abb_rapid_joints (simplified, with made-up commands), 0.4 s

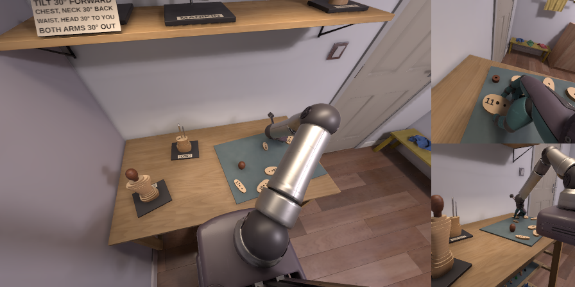R joints 46 66 22 82 67 -35 -18, 596 -384 26, 45 -3 -89, -7 -100 0, 24, tips 15 20 124, 16 73 125, 6 44 70, -10 40 62, -21 40 56. Torso joints 687. Base. Camera 17 136 806, 61 -13 -79, -21 -98 0
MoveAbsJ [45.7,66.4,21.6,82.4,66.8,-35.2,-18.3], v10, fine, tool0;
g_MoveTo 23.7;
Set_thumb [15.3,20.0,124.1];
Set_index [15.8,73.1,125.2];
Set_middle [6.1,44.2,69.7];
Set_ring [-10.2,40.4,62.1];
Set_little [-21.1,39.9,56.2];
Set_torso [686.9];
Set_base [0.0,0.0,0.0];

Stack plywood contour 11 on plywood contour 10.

MoveAbsJ [46.1,62.9,22.0,84.1,70.1,-34.9,-21.2], v80, fine, tool0;
g_MoveTo 8.7;
Set_thumb [15.7,28.0,123.0];
Set_index [15.8,66.2,124.2];
Set_middle [6.1,44.2,65.7];
Set_ring [-10.1,41.3,57.8];
Set_little [-21.0,39.9,52.9];
Set_base [-0.1,-0.1,0.0];
